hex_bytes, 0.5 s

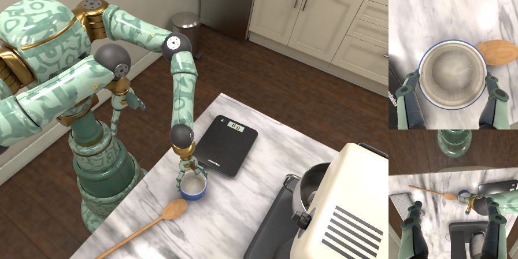R -147 512 408, 0 100 0, 58 0 81, 83, tips 0 -50 96, 0 49 97. L 7 776 372, 19 91 -38, -89 -1 -45, 82, tips 0 47 96, 0 -46 96. Camera 818, 1 80 60, 100 -2 0

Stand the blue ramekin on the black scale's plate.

7FC80280180080080000080080080080080080088F786629800800800325800800800800800800
